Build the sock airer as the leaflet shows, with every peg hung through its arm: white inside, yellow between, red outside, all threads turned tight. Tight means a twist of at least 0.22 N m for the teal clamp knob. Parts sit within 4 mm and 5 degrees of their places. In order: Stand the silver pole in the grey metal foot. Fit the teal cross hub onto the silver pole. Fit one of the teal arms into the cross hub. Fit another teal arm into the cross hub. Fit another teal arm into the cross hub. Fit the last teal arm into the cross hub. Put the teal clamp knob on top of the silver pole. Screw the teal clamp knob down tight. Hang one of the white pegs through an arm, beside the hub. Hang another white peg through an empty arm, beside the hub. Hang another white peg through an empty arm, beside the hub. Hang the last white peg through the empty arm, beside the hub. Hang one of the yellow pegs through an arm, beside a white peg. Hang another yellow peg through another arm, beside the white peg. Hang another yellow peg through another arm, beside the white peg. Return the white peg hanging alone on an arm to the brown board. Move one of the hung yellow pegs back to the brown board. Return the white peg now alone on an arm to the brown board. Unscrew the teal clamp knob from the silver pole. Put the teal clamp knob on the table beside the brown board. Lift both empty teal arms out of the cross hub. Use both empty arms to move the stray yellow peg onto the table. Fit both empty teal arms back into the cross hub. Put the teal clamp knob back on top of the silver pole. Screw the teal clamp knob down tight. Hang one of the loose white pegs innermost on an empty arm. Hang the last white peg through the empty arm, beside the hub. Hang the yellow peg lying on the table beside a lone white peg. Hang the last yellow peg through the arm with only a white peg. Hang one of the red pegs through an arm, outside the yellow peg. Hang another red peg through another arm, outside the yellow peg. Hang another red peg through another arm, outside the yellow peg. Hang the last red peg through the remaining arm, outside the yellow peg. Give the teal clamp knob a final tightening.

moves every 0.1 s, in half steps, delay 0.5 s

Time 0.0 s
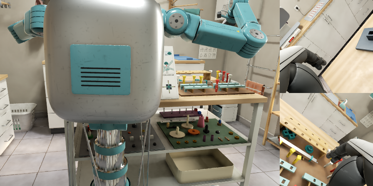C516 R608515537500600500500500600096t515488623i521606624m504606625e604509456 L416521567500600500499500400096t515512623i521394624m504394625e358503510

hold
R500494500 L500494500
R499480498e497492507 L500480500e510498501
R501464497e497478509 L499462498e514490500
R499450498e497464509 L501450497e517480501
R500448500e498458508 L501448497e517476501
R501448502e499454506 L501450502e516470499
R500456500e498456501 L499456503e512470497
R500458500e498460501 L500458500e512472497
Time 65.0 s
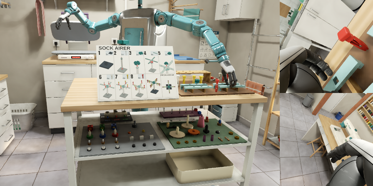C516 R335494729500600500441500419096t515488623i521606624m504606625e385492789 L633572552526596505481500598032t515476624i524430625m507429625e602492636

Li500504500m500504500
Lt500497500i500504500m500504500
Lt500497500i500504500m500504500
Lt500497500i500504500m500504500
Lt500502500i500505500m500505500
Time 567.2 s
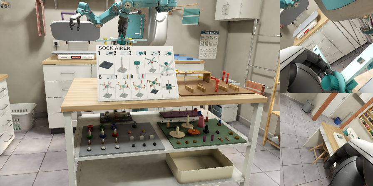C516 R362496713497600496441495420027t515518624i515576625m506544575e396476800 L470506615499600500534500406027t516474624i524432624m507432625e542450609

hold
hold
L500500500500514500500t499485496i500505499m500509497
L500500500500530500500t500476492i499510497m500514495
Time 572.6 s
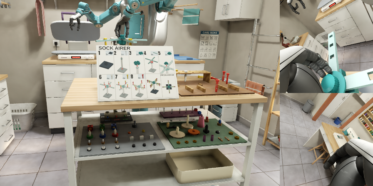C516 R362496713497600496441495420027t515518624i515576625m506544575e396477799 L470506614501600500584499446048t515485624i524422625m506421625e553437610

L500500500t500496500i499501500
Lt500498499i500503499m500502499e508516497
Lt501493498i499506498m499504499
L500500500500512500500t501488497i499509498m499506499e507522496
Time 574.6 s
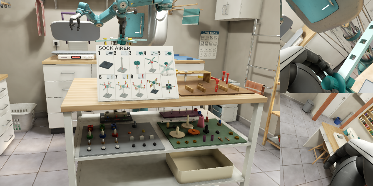C516 R362496713497600496441495420027t515518624i515576625m506544575e397475800 L470506615499600501507501400030t515474624i525428626m506430624e536446610

hold
hold
L499500498498516501500t502486496i498514496m500502499
L499500498498532501500t502481495i498516496m500505499
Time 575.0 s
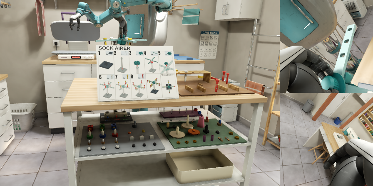C516 R362496713497600496441495420027t515518624i515576625m506544575e396476800 L470506615500600501475501403030t515474624i525429626m506430624e526446612

L499500498500540500500i498517496
L500500500499542498500t502480494i498518496m500505499e467492512
L500500500497544499500t502480494
L500500500498546501500
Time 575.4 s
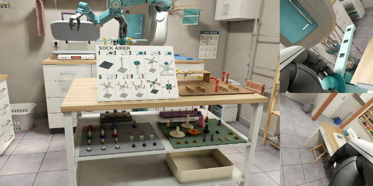C516 R362496713497600496441495420027t515518624i515576625m506544575e396476800 L470506615500600500473500404030t515474624i524428626m506430624e525445612

L500500500498544501500
L497500499498544501500
L497500499498544501500
L500500500500544500500e486488507
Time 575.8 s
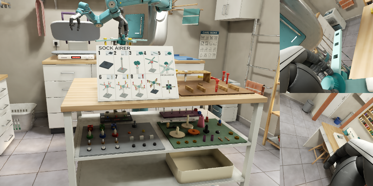C516 R362496713497600496441495420027t515518624i515576625m506544575e396476800 L470506615500600501446501416029t515474624i525429627m506431624e520445614

L500500500498544501500
L500500500498544501500
L499500498498544501500
L500500500500544500500e491484504
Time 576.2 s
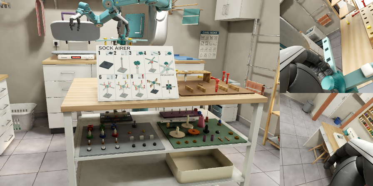C516 R362496713497600496441495420027t515518624i515576625m506544575e396476800 L470506615500600500422500438029t515474624i525429627m506431624e515444616

L498500501500542500500e491470508
L498500501498538501500
L500500500498522501500
L500500500501508502500t504480494i497518495
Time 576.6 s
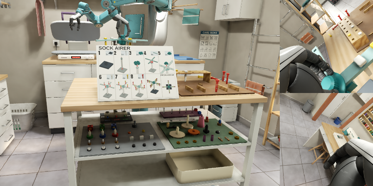C516 R362496713497600496441495420027t515518624i515576625m506544575e396476800 L470506615500600500406500466029t515474624i525429627m506431624e512442617

hold
L500500500500500500500
hold
Lt502490498i498509498m500502500
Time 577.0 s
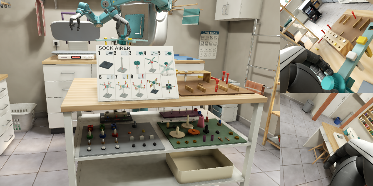C516 R362496713497600496441495420027t515518624i515576625m506544575e396476800 L470506615500600500400500494029t515474624i525429627m506431624e511438619

Lt499500500i501500500m500501500
Lt500501500i500499500m500499500
Lt500502500i500498500m500498500
Lt500502500i500497500m500497500
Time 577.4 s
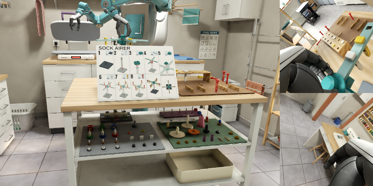C516 R362496713497600496441495420027t515518624i515576625m506544575e396476800 L470506615501600500400501495029t515474624i525429627m506431624e511438619

Lt500502500i500497500
hold
Lt500502500i499499499
Li499501499m500501500
Li499502499
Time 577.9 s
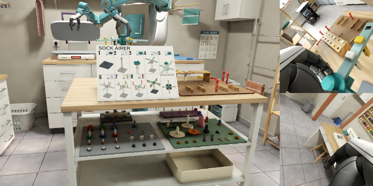C516 R362496713497600496441495420027t515518624i515576625m506544575e396476800 L470506615500600500400500495033t515476624i525427627m506428625e511438619

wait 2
L500500500500484500500t500506500i500495500m500494501
L501500502500466500500
L501500502500446500500
L500500500500430500500t500503500e507512493
L500500500500412500500
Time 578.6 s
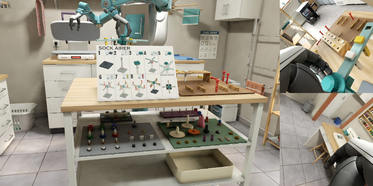C516 R362496713497600496441495420027t515518624i515576625m506544575e396476800 L470506615500600500400500495036t515478624i524427626m506428625e511438619

L500500500500400500500e535510484
L500500500500392500500
L502500499500390500500e569502473
L502502499501390502500
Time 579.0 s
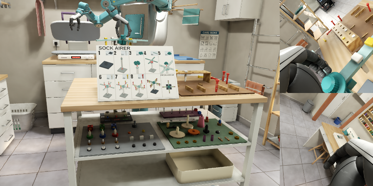C516 R362496713497600496441495420027t515518624i515576625m506544575e396476800 L470506615500600500406500466046t515484624i524422626m506422626e512440618

L500500500501392502500e593492474
L500500500500392500500m500499500
L500500500500390500500
L501500502499390503500e605482495
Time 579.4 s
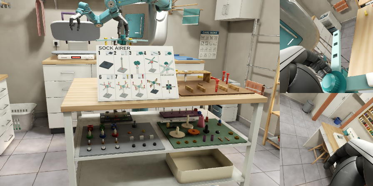C516 R362496713497600496441495420027t515518624i515576625m506544575e396476800 L470506615501600500453500412048t515485624i524422626m506422626e518442615

L503500501499392503500
L501498502499398503500e573460509
L499500503498406501500t500499500i500501500m500501500
L499498503499420503500t500495500i500506500m500501500e521432517
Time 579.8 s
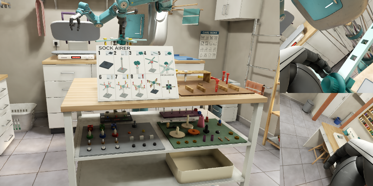C516 R362496713497600496441495420027t515518624i515576625m506544575e396476800 L470506615501600500530499405048t515485624i524422626m506422626e536441610

L499498503501438502500
L500500500501448502500t500495500i500506500
L500500500500454500500t500496500i500506500e468430521
L501500502502460499500t500496500i500501500e482462512
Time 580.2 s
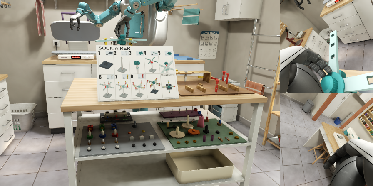C516 R362496713497600496441495420027t515518624i515576625m506544575e396476800 L470506615501600500588499452048t515485624i524422626m506421625e555436610

L501500502502466499500t500496500
L501500497500480500500t500496500
Lt500496500e513516494
Lt500496500
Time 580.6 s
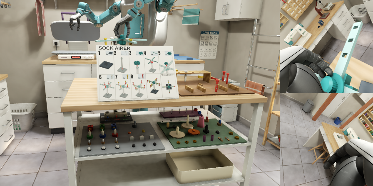C516 R362496713497600496441495420027t515518624i515576625m506544575e396476800 L470506615500600499600500495040t515480624i524427626m506422625e555421614

L502500499500506500500t500499499i499504499m500502499e509512496
L502500499500520500500t500494498i499506499m500504499e508512497
L501500497500534500500t501489497i499509498m500506498e514526493
L499500498500544500500m500505499e522554486
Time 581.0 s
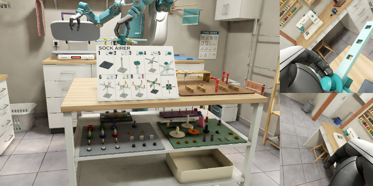C516 R362496713497600496441495420027t515518624i515576625m506544575e396476800 L470506615500600500599500514036t515476624i525427626m506422626e553417615

L499500498500550500500
L499500498501558502500t500492498i499508498m500502500e515582483
L499500498501574502500t499492498m500502500e499590484
L501500497500590500500t498491498i499507499
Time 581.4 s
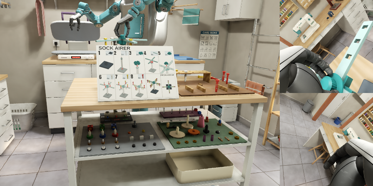C516 R362496713497600496441495420027t515518624i515576625m506544575e396476800 L470506615501600500600499504032t515474624i524428626m506425625e555419614

L496500498500600500500i499503500m500503500
L494500499501604502500m500504499
L493500500501604502500t497493498i500502500m500503500
L493500500500602500500e398508506
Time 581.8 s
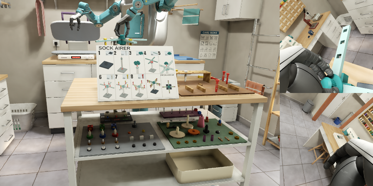C516 R362496713497600496441495420027t515518624i515576625m506544575e396476800 L471506615501600500594499466024t518470623i524434624m506428624e559432611

L491498501499594498500
L493498500499580498500i500501500m500502499
L494498502500562500500t495495499i500502500m500505499
L496498501497544499500e457488512
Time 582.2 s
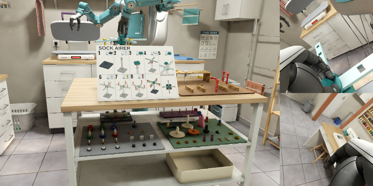C516 R363496713497600496441495420027t515518624i515576625m506544575e396476800 L471506615500600500549500413017t520466623i523438624m506431624e549444609

L497498499497524499500i500502500
Lt496494498i500502499m500506498
Lm500507498
L496500501i500502500
